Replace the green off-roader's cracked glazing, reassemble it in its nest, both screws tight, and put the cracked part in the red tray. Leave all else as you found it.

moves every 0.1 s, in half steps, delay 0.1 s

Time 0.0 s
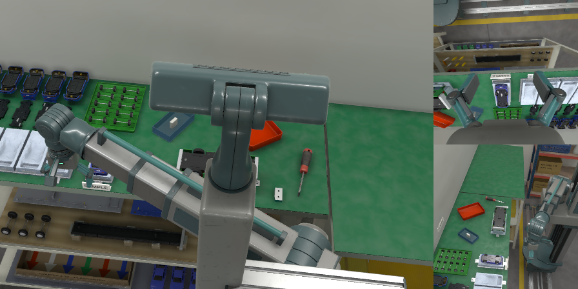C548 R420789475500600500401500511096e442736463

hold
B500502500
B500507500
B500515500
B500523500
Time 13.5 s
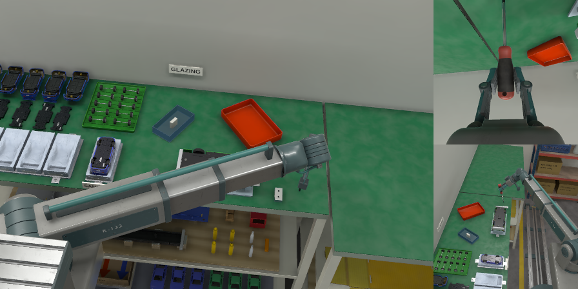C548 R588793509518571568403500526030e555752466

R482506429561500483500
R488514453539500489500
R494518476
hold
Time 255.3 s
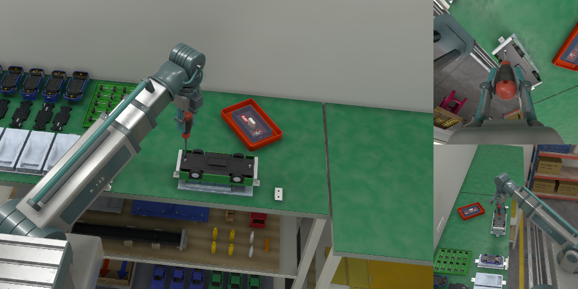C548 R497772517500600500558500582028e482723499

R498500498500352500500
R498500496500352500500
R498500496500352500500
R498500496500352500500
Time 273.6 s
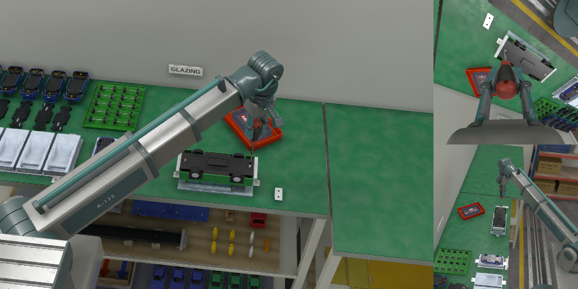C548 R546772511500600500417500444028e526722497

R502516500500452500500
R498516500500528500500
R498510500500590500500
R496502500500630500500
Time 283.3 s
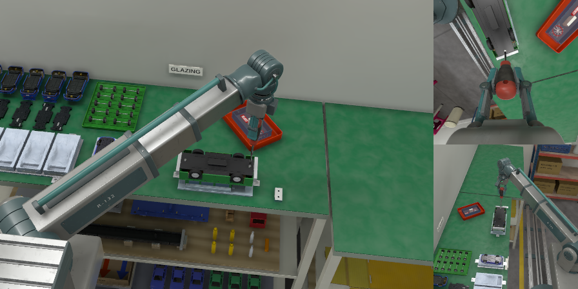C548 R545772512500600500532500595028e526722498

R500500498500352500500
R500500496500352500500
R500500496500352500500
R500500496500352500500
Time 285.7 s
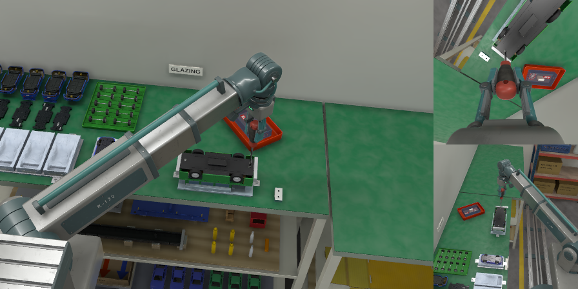C548 R545774512500600500448500585028e526724498

R504504504500652500500
R504504502500652500500
R504504500500652500500
R504504500500652498500
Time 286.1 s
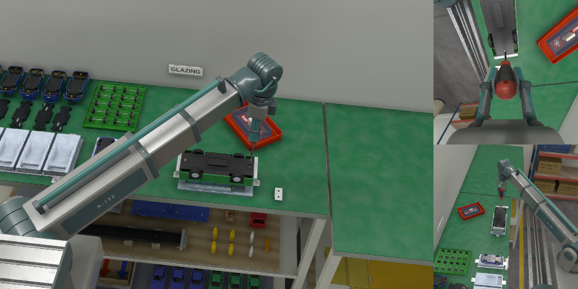C548 R546774512500600500532500595028e526724498

R504504500500652498500
R504504498500652498500
R504504498500652500500
R504502496500652500500
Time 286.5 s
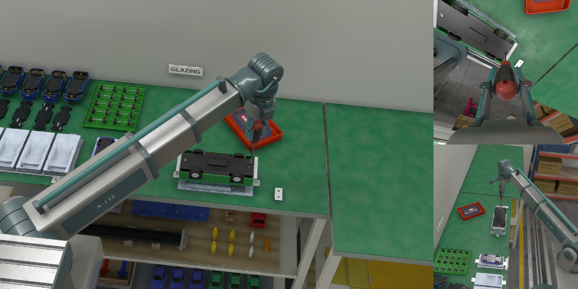C548 R546774512500600500593500536028e527724498

R502502496500652500500
R502504496500644500500
R500504498498604498500
hold
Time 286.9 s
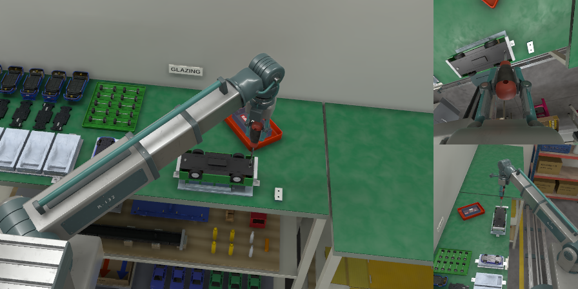C548 R547774511500600501588501452028e527724497

R500504500498522500500
hold
R500502498500502500500
hold
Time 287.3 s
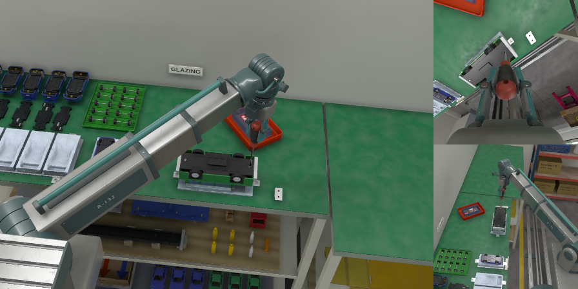C548 R547774511500600500573500432028e527724497

R500498500500496500500
R500490502500488500500
R500484502498462500500
R500486502500424500500
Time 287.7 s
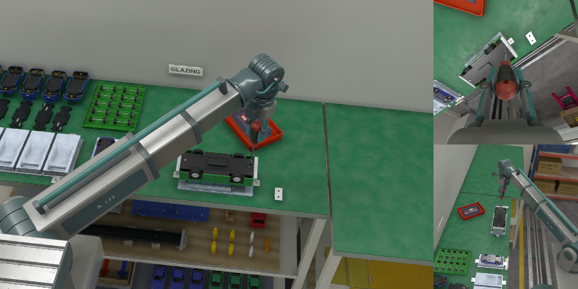C548 R547774511500600500574500433028e527723497

R498494502500390500500
R498498502500372500500
R498500502500366500500
R498500502500364500500
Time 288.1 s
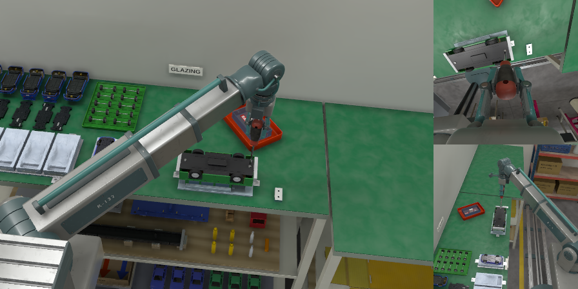C548 R546772512500600500598500481028e527722498

R498500502500364500500
R496500502500364500500
R496500500500364500500
R496500498500362500500
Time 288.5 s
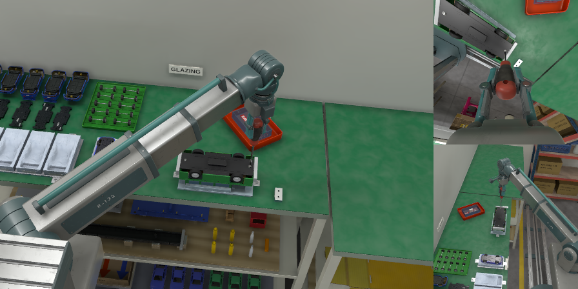C548 R546772512500600500583500556028e526722498

R498500498500362500500
R498498498500362500500
R498498498500364500500
R498500498500364500500
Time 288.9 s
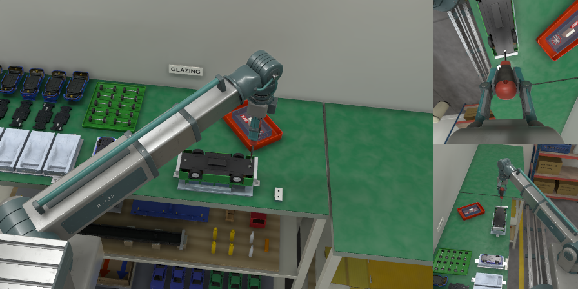C548 R545772512500600500517500599028e526722498

R500500496500364500500
R500500496500364500500
R500504498500386500500
R500514498500428500500
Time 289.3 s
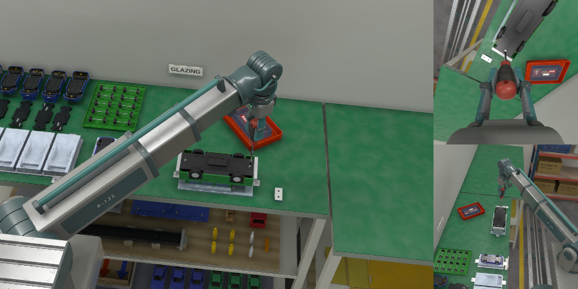C548 R545772511500600500442500581028e526722497

R500516500500494500500
R500512502500560500500
R500506504500610500500
R502504504500634500500
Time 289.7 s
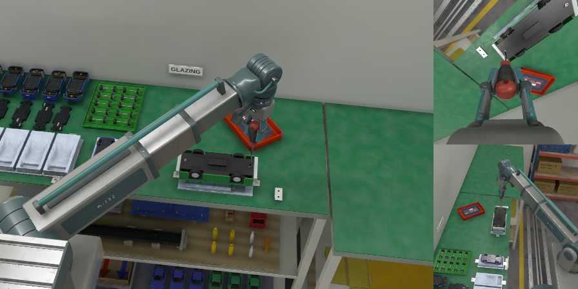C548 R545774511500600500429500570028e526724497

R502504504500644500500
R504504504500646500500
R504504502500646500500
R504504502500646500500
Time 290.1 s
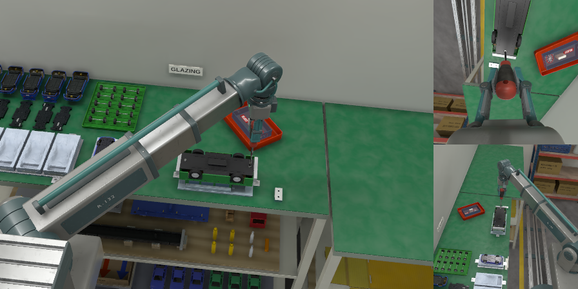C548 R545774512500600500500500600028e526724498

R504504502500646498500
R504504500500646498500
R504504500500622498500
R502502500500576500500
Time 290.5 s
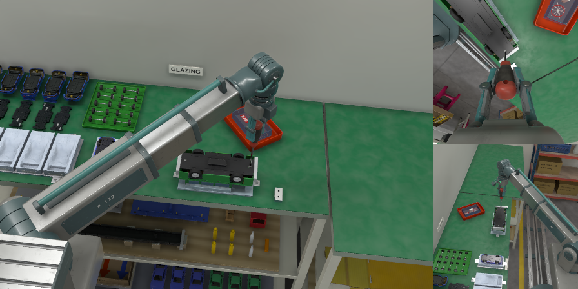C548 R546774512500600500575500566028e527724498

R502502500500536500500
hold
hold
hold
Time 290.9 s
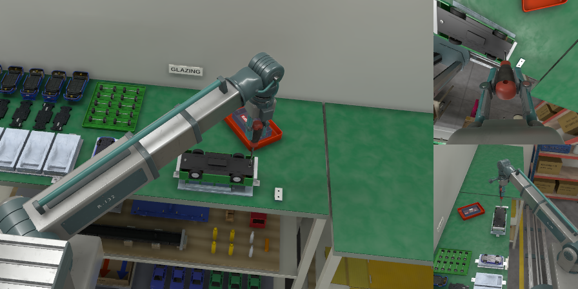C548 R546774512499600500593501538028e527724498

R502504500500542498500
R502504498500584498500
R502504498500616498500
R502504498500626498500
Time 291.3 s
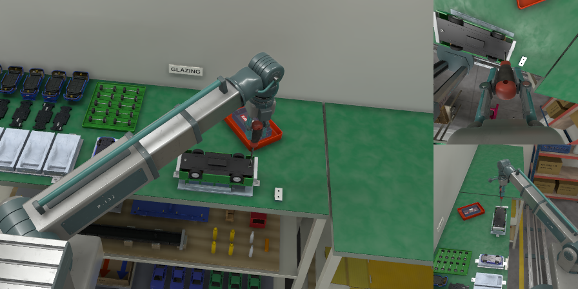C548 R546774512500600500598500519028e527724498

R502502498500630500500
R502502498500626500500
R502504498500592500500
hold
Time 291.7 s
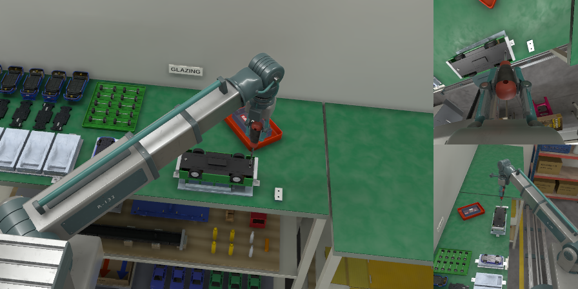C548 R547774512500600500586500449028e527724498

hold
hold
hold
hold
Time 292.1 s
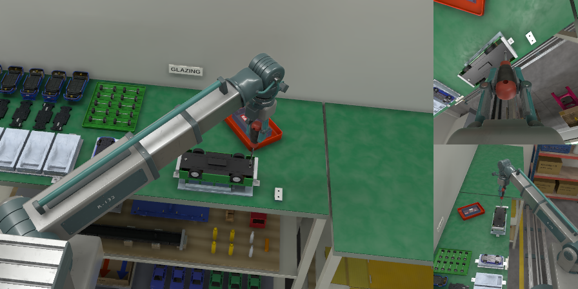C548 R547774511500600500574500433028e527724497

R500504500500496500500
R500500498500488500500
R502486498
R508470495500490500500
R535464487500490498500
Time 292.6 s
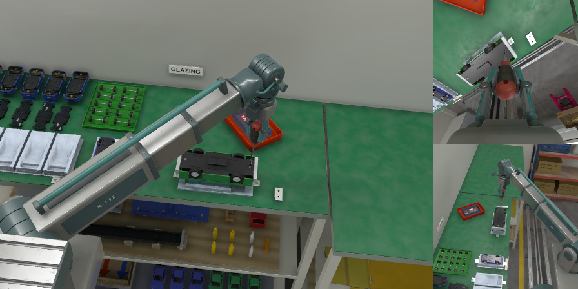C548 R547774511500600500577501436028e527724497

R566476476500484498500
R600500468500474500500
R617524460500468500500
R621540460500464500500
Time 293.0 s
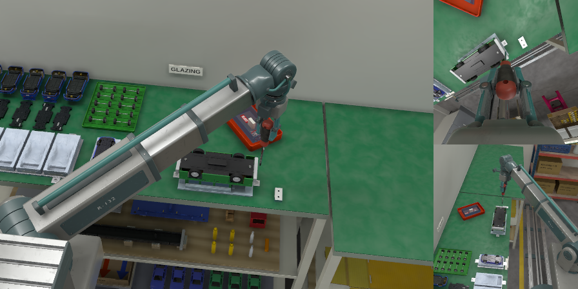C548 R556770508500600500582500443028e535720495

R617548460500464500500
R601552464500466498500
R586558469500470498500
R562560477500478498500
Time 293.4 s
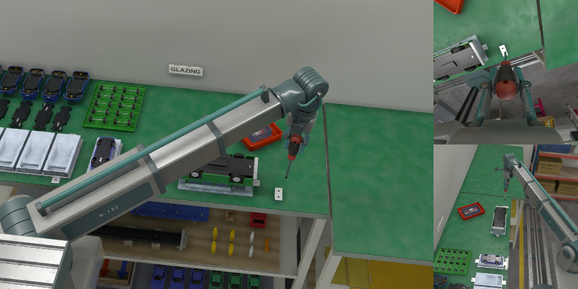C548 R576777501500600500592500461028e554726490

R545560484500484500500
R527556492500488500500
R516550495
R506544498
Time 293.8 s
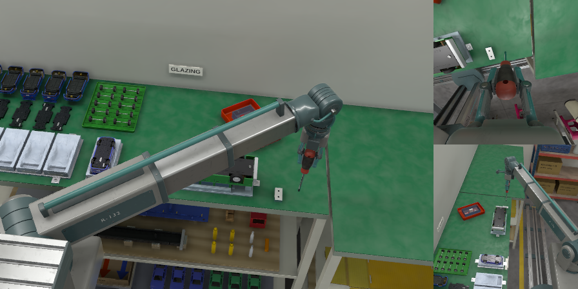C548 R585788498500600500596500472028e562735487

R502538502
R501526516
R505516534
R510512551
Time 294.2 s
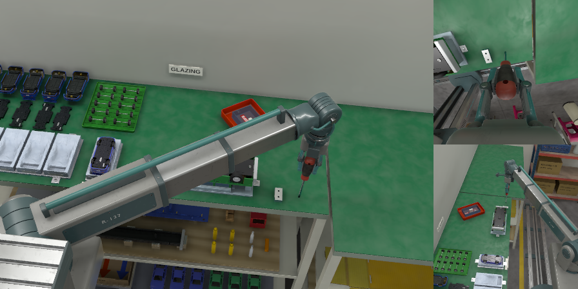C548 R585794498500600500596500473028e563740488

R515516565
R518526573
R521534579
R521544581
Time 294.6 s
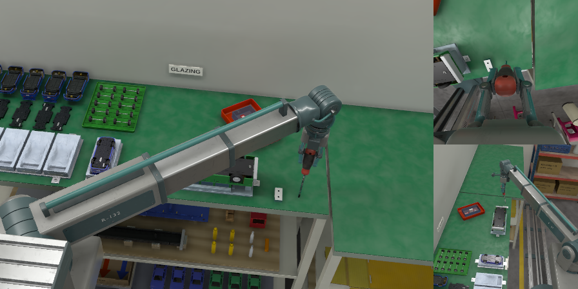C548 R588796508500600500596500473029e566742496

R523554578500500500500
R520562573
R520570567
R517574557
